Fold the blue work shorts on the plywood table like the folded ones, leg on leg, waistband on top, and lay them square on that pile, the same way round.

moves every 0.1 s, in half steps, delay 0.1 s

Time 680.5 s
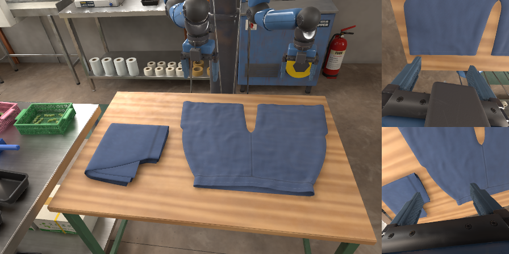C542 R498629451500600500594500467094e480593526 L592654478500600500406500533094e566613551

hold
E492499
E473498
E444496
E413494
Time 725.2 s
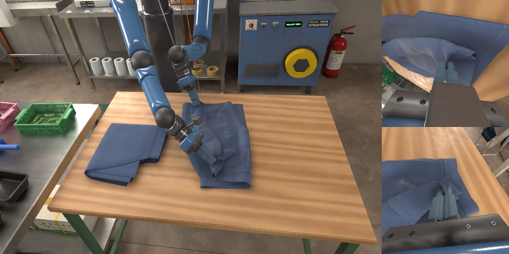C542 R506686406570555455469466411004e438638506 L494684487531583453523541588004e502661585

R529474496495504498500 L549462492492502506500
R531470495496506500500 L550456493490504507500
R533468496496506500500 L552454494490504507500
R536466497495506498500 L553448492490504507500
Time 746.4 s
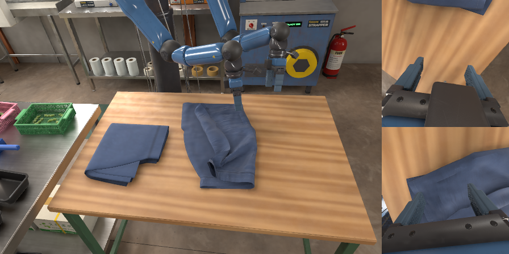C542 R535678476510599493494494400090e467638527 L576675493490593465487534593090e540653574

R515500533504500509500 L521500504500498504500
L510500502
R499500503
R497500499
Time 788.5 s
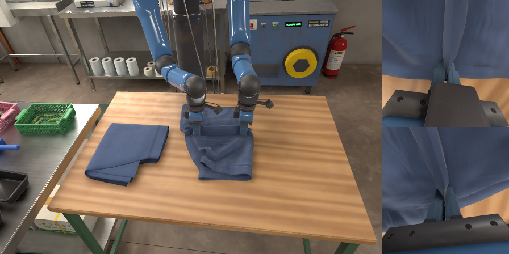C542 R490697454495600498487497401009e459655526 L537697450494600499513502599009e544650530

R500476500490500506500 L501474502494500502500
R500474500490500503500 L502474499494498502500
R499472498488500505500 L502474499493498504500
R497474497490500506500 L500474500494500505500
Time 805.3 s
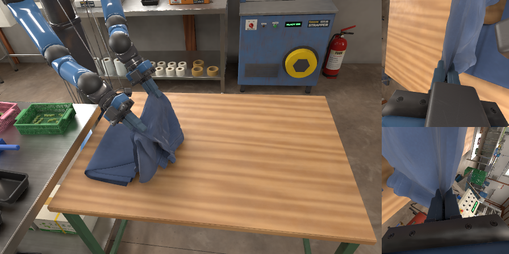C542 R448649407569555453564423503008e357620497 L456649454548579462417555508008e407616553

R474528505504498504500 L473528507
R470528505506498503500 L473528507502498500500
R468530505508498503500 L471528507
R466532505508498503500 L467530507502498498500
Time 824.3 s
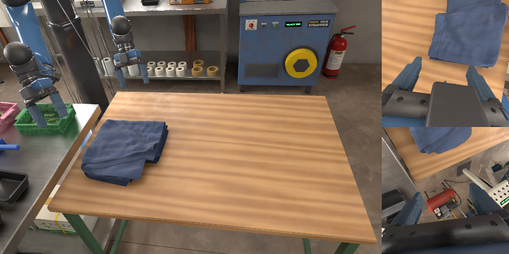C542 R377637415534579449590456492092e332642501 L432647475514582445404524512092e404641572

L500498500
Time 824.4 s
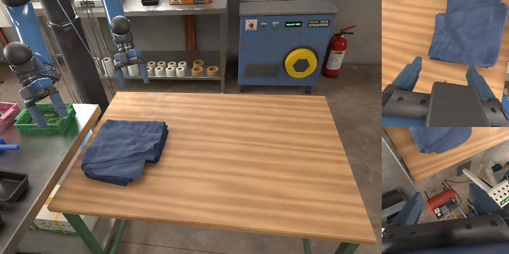C542 R377637415534579449590456492092e332642501 L432647475514582445404524512092e404641572

done
